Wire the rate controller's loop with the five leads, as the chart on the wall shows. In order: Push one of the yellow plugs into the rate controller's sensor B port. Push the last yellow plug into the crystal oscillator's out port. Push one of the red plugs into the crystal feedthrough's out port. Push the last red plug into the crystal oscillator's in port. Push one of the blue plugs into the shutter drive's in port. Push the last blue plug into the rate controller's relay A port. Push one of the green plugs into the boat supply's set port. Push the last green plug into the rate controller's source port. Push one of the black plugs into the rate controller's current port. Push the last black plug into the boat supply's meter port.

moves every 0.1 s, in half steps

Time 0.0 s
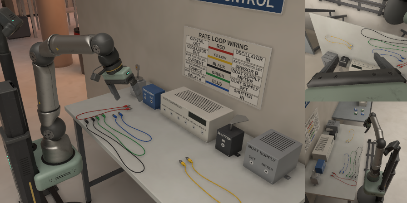C527 R477620497534594506423524558110e384589542

hold
B500496500
B500486500
B500473500
B500461500
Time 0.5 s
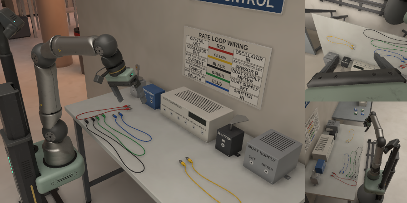C527 R481620490534594506423525558110e388589537

B500451500
B500444500
B500439500
B500438500
B500441500
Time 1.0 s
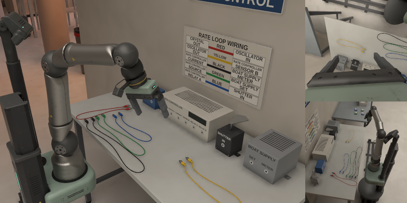C527 R501620464534594506423524558110e406589512

B500447500
B500455500
B500466500
B500479500
B500491500
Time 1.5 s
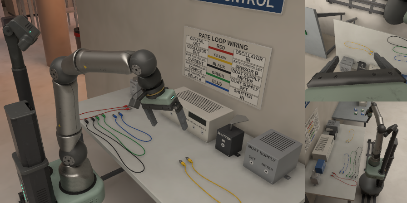C527 R513620448534594506422524558110e420589494

hold
hold
hold
hold
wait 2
R502502500500498500500
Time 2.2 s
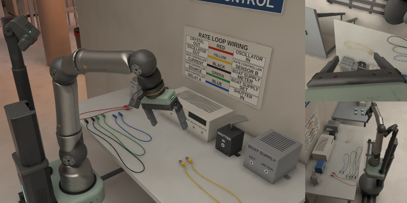C527 R512620449534594506423524558110e420589494

R504504502498494500500
R506506506496488500500
R508508508496482502500
R512510509494478502500
R516514511492474502500
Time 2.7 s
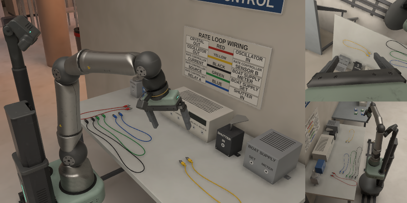C527 R515622450532594507415525547110e422589493

R517516513492468502500
R521518515492464502500
R523520517490460500500
R525524519490454500500
R525526521490450502500
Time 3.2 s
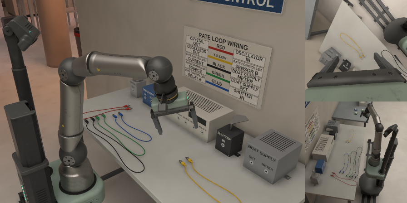C527 R520627454528596510404527510110e428590493

R527530525490446502500
R527532525490442500500
R527534527490440500500
R529536529490436500500
R529538529492432500500
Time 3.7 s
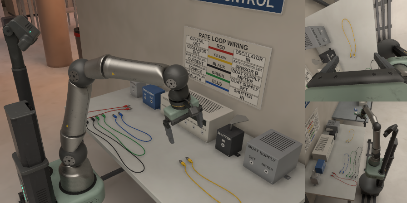C527 R529637463519597515418523448110e436591493

R527540529494430498500
R527540531494428496500
R527542535496426496500
R527544535498426498500
R523546533498424496500
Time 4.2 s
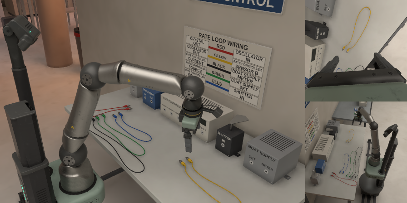C527 R536649472508598521472522407110e446594493

R523546535500422494500
R521546535502422494500
R519548535504424494500
R518546535506424492500
R518546537508424490500
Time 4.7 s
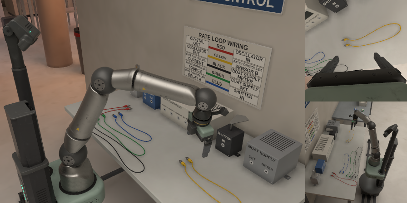C527 R542662482497597526544524414110e456598492

R516546535510426490500
R511546534512428492500
R511544534514430489500
R509542534514434489500e530518503
R507538532514438489500e528518505
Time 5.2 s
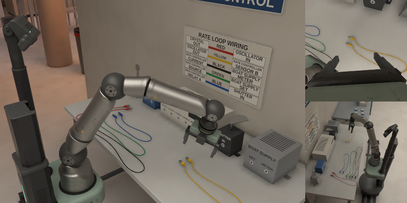C527 R545674490488594532587526458110e465603490

R507538534515440487500e526516501
R505536528515442487500e524516497
R503534528514446489500e522516497
R503530526514450489500e522516499
R503528524516454489500e520514499
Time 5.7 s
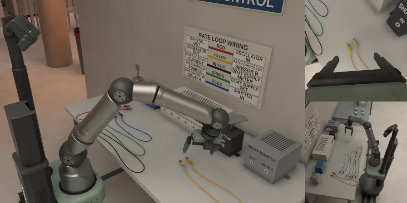C527 R546684499479591536597516517110e472608490

R501526522516460489500e518514499
R501522520514464491500
R501520520512468492500
R501518516512472492500
R499514512510476494500
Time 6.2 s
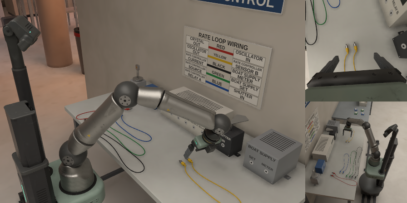C527 R546690504474588540587504549110e476611489

R500512510508482496500
R500510508506486496500
R500506504504490498500e504502506
R500502502
R500500502500498500500
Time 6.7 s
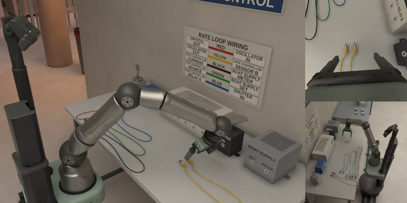C527 R546692506472587540582500557110e477613490

hold
hold
hold
R498502502500500500460
R492514508500500500460
R487526515500500500460
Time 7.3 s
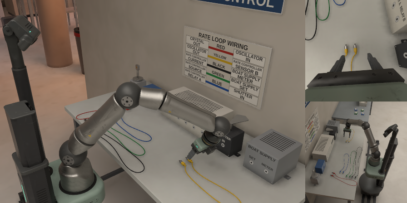C527 R546693507471587540582500557070e477612490

R483536521500500500460
R479544523500500500470
R481544523
R485538519
R489526512
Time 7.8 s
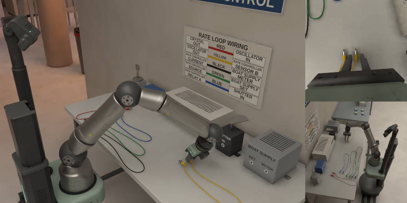C527 R540705513471587540582500557025e477612492

R494516508
R498508504
hold
hold
hold
R500500500500500500475
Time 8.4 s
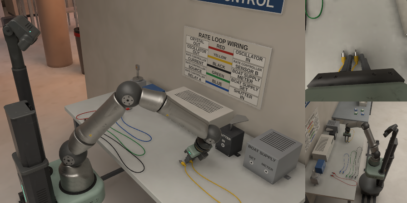C527 R540706513471587540582500557025e477612492

hold
hold
hold
R500490500
R500472500
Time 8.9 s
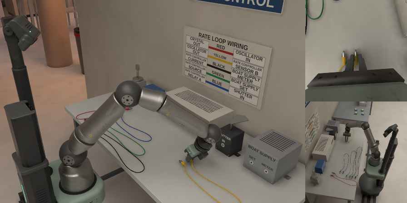C527 R540704514471587540582500558012e477612492

R498448504500502500500
R495426512500508500500
R486424537500522500500
R471442569500538502500
R462468590500550502500
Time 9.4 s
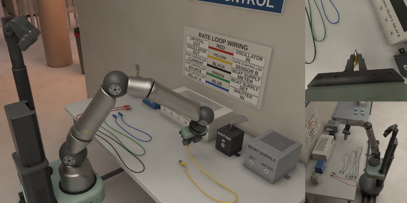C527 R536689522478587544590501543012e466603495

R460490596500556502500
R462504598502558502500
R462508598502558502500
R460506594500558502500
R460506594500558502500
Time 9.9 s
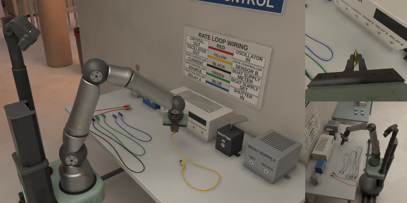C527 R524689551506587550599503483012e446594503

R462506594502556502500
R462506594502556502500
R464506590502554502500
R467506581502550502500
R471508575502546502500
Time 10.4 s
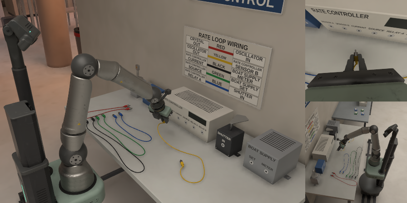C527 R515691574527586543581504441012e435591509

R477512579502542502500
R484518585502538502500
R495520576502528500500
R504520558500516500500
R509516534
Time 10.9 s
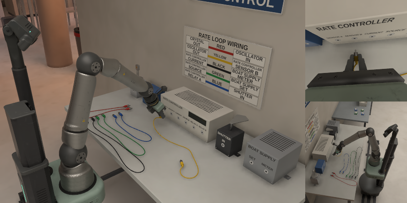C527 R512696595537586534560505420012e436594522

R507508516
R502502506
hold
hold
hold
R506500504
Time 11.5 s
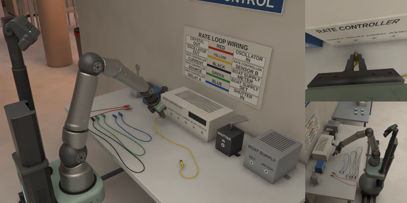C527 R513696596537586534560506420012e437595524

R514502507
R520502511
R523502513
R521502513500502500500
R516500511
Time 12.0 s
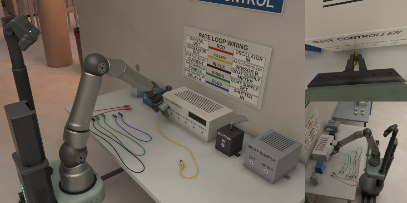C527 R518697600537586534559506420012e441597527

R514498511500500500500
R514500509
R512500509
R514500511
R517500515
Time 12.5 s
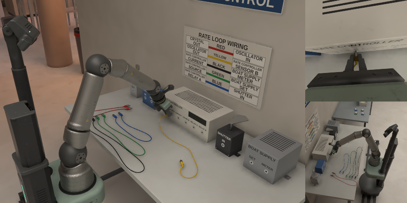C527 R521697601537587533559505420012e443598529

R521500517
R521500517
R517500515
hold
hold
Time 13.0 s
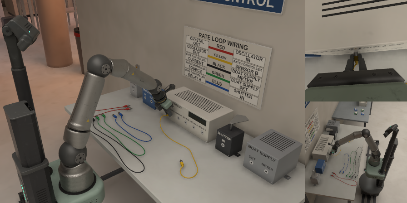C527 R522697602535588532559505420012e445599530

R510502510
R504502506
R498502502
R496500500
R494500498
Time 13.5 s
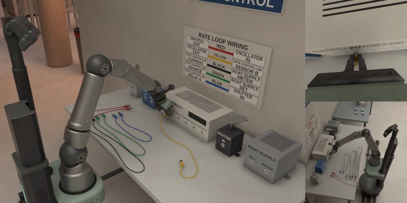C527 R522697602538586534559505420012e444598530

hold
hold
R500500500500500500500
hold
hold
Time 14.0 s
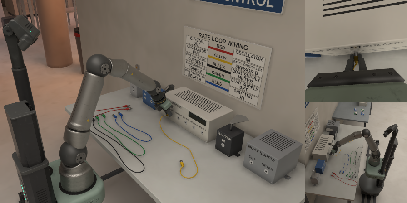C527 R522697602538586534559506420012e444598530

hold
R498500500500500500512
hold
R500500500
hold
R498494498
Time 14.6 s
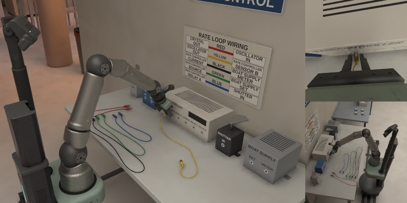C527 R522697602538586534559506420024e444598530

R488480493
R481466479500496502500
R480452457500492500500
R487452430498484500500
R498468408498474500500
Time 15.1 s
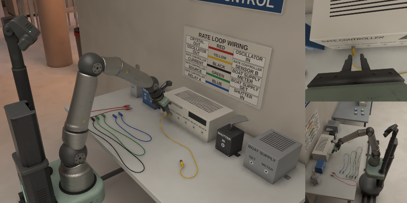C527 R518688595536586535563505422024e437593519

R513488389498466500500
R517496383498462500500
R519500385498462498500
R519502385498460498500
R519504383498460498500
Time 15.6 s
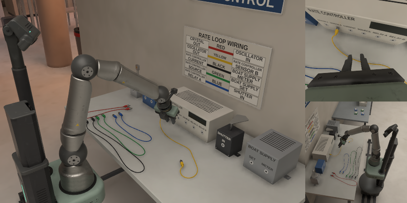C527 R522686561522587545587504450024e436591505

R519504383498460498500
R519504383498462498500
R519502383498462498500
R519502383498460498500
R519504383498460498500
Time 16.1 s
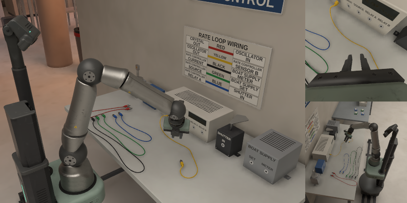C527 R527686528506587549599501485024e444593498

R517508385498464498500
R516514395498468498500
R514522415498472498500
R510530442498480500500
R505532468500490500500
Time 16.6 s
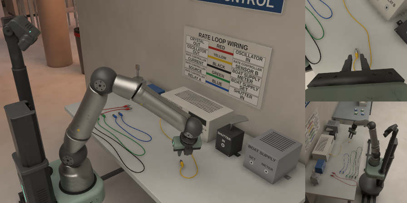C527 R531691503493588548599500514024e456598490

R501524488
R500512498
hold
hold
hold
R500512506
